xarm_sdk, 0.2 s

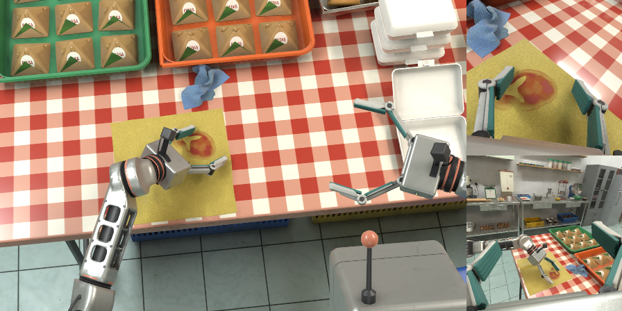R 515 4 1207, 43 90 -7, 87 -39 29, 144. L 734 244 778, 50 -64 -58, -79 -61 0, 100. Camera -47 256 2469, 40 -4 -91, -11 -99 0
right.set_servo_cartesian([514.7, 3.9, 1207.2, 103.4, -72.4, 141.6])
right.set_gripper_position(849)
left.set_servo_cartesian([733.9, 244.4, 778.5, -179.7, -54.3, -52.5])
left.set_gripper_position(593)

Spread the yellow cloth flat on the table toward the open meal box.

right.set_servo_cartesian([515.1, 3.8, 1207.3, 103.4, -72.4, 141.7])
left.set_servo_cartesian([732.7, 191.3, 775.4, -179.7, -54.3, -53.5])
left.set_gripper_position(592)
